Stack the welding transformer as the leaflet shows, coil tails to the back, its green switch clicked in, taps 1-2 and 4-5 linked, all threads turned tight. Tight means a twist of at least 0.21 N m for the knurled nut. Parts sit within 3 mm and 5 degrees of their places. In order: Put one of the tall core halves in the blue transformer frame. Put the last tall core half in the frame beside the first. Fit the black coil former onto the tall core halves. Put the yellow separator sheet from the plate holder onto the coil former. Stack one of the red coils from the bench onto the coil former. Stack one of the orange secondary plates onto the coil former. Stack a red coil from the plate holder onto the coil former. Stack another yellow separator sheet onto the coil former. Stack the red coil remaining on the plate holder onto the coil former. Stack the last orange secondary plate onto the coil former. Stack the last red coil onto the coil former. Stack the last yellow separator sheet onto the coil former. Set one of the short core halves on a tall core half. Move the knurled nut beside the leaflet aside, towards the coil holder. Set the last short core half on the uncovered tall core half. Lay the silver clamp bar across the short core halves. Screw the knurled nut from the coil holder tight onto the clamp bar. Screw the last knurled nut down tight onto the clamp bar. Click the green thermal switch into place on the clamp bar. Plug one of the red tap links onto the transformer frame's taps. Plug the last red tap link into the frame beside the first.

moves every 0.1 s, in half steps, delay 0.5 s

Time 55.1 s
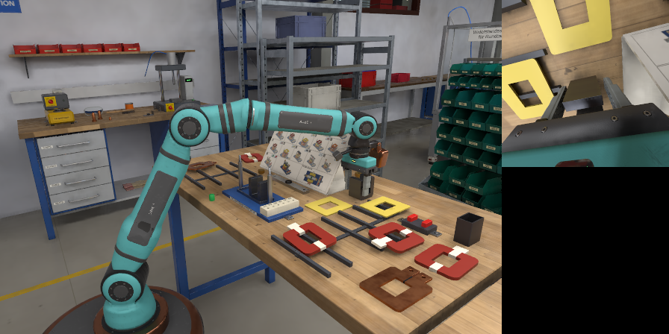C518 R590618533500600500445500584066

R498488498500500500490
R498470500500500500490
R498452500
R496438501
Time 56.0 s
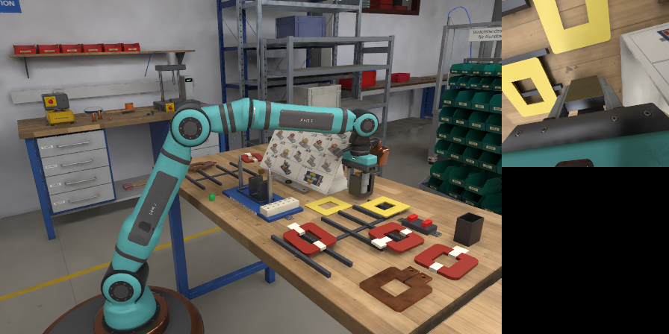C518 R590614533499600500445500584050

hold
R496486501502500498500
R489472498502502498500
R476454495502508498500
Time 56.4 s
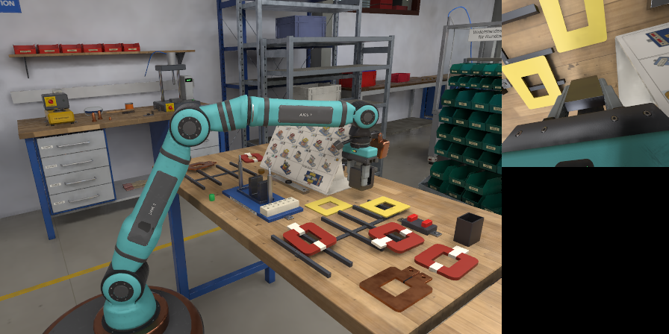C518 R590610533499600500445500584050

R442438490502524498500
R406432484501540496500
R374440479501554496500
R357450477502560498500
R352462478502564498500
R349468483500566500500
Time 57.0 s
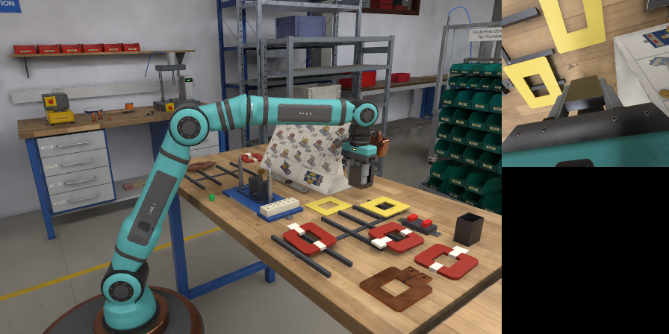C518 R588606532499600500447500585050

R347470493500568498500
R348472506500568498500
R349472520500568498500
R351470531500568500500
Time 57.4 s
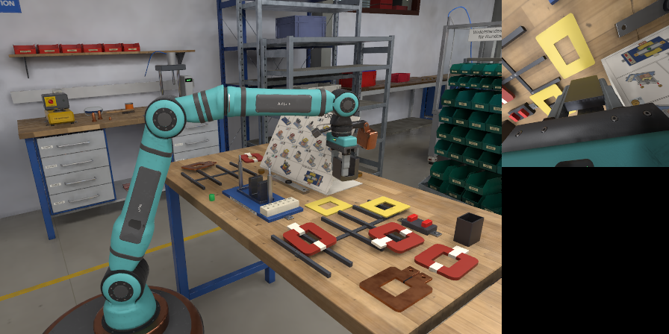C518 R567598529501600500476500597050

R355470547500568500500
R359472556500566498500
R362476568500566498500
R364484571500564498500
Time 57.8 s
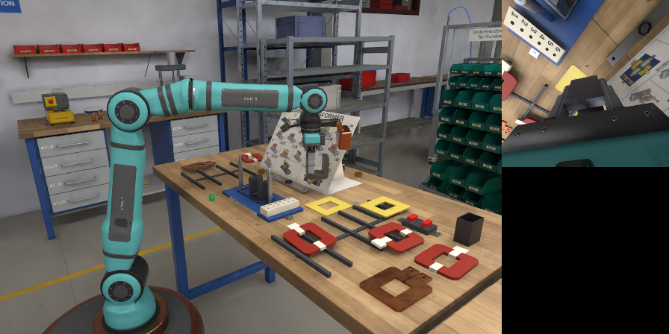C518 R542595528501600500516500599050

R371506572500562498500
R383534565500556500500
R418572545500540500500
R454596525500522500500
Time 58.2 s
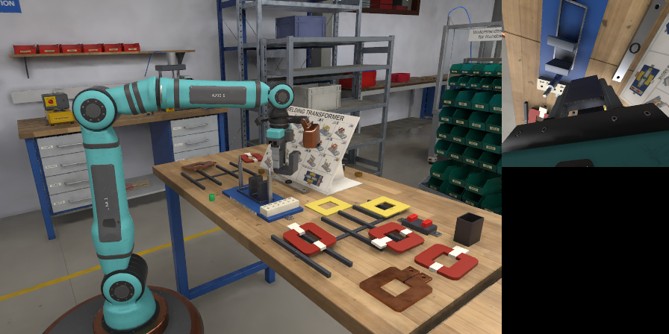C518 R518591535501600500553500585050

R484592510
R497570503
R498534500
hold
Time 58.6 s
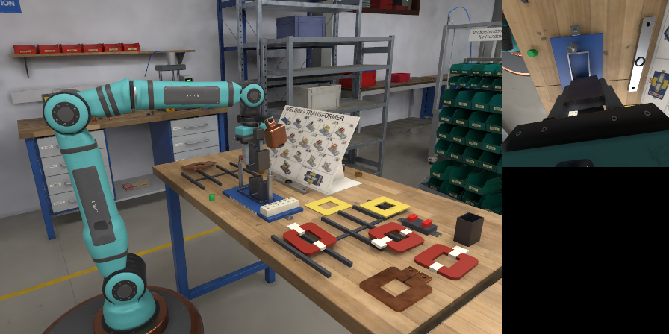C518 R496595547501600500580499560050

R498496498
hold
hold
hold
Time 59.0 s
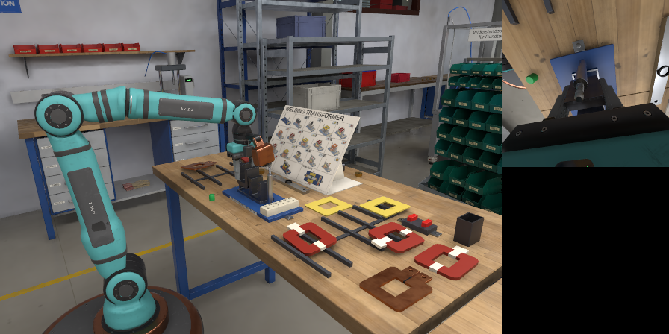C518 R493610549501600500583499555050

R503496495498500498500
R505500493
R505504493
R501504496
R499504496
R499506496
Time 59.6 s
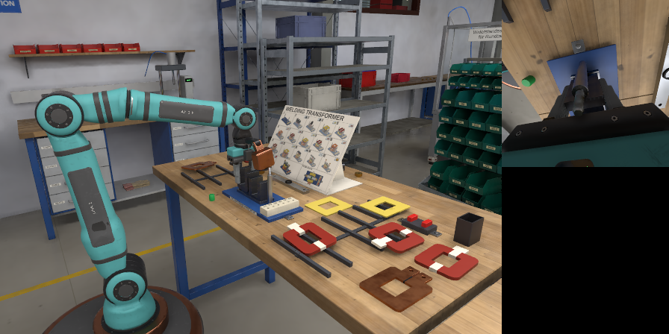C518 R493611549501600500583499555050

R499506496
R500504498
R500500498
hold
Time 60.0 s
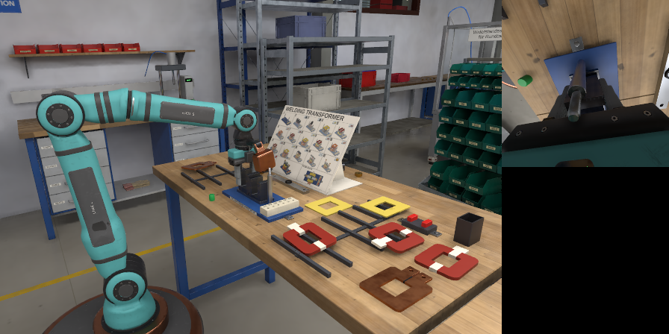C518 R494613548501600499583500555050

R500496498500500500500
hold
hold
R499502496502500502510
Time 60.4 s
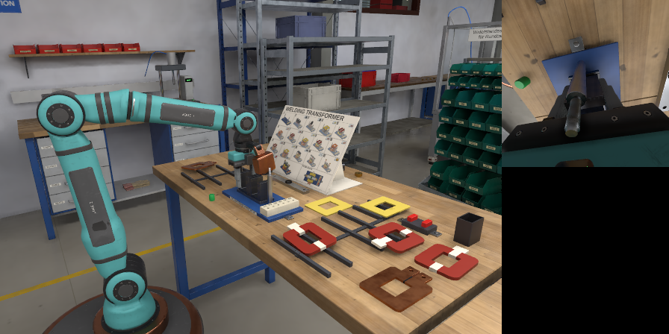C518 R494615548501600499583500555050

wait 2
R498500500500500500500
R498486500
R498466500
R498434498
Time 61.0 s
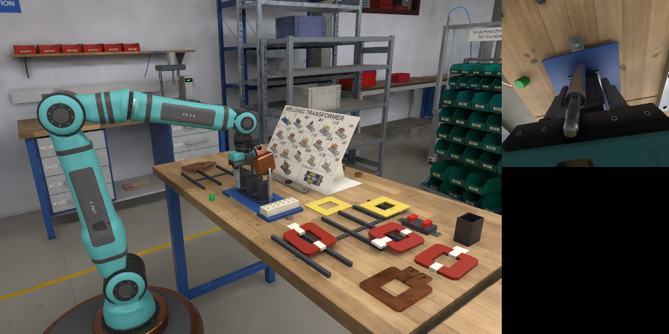C518 R494616548500600499583500555060

R496400499
R498390498
R498404500
R498434500500500502500
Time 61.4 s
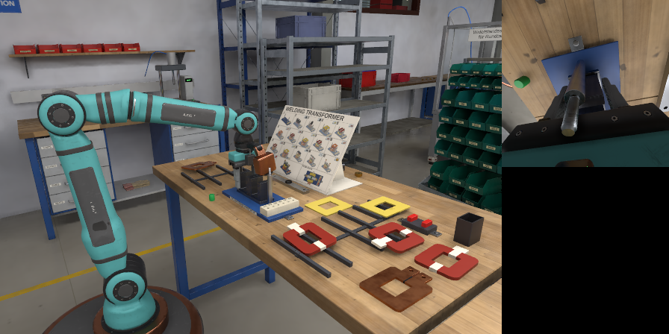C518 R494614548500600499583500555060

hold
hold
hold
hold
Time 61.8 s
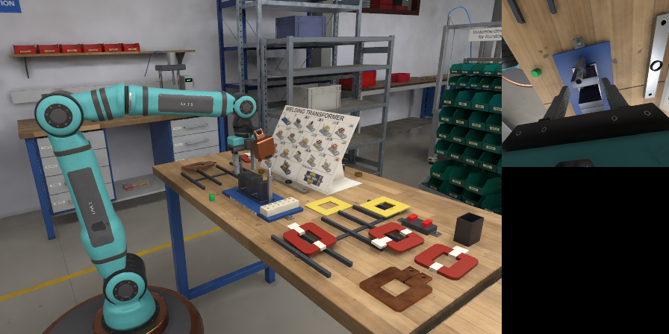C518 R494598548501600499583500555060

hold
hold
R500498498
hold
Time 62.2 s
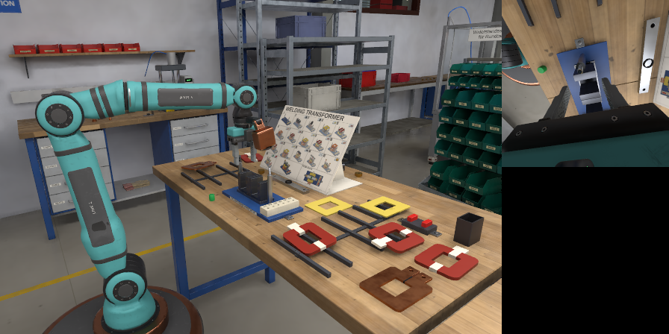C518 R494594548500600499583501555060

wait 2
R498498498
B498494500
B495484500
B492472500
B489461500
B486452500
B483444500
